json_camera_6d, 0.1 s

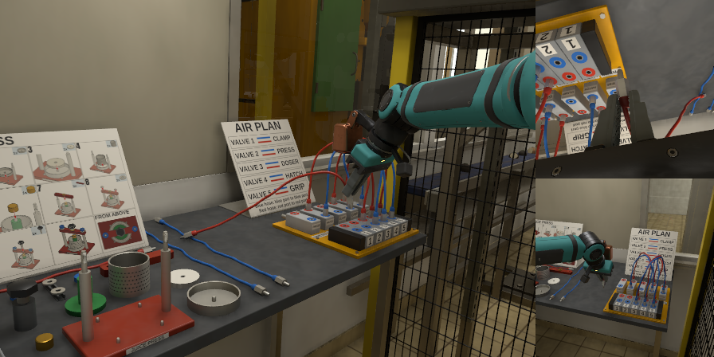R 189 26 1002, -39 74 54, -72 13 -69, 11. Base. Camera 402, 4 -97 -22
{"arm": {"position": [0.189, 0.026, 1.002], "rotation": [0.581, 0.655, -0.483, -0.716, 0.130, -0.686], "gripper": 0.011}, "base": [0.000, 0.000, 0.000]}

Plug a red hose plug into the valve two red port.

{"arm": {"position": [0.214, 0.030, 1.043], "rotation": [0.497, 0.783, -0.374, -0.720, 0.131, -0.682], "gripper": 0.000}, "base": [0.000, 0.000, 0.000]}
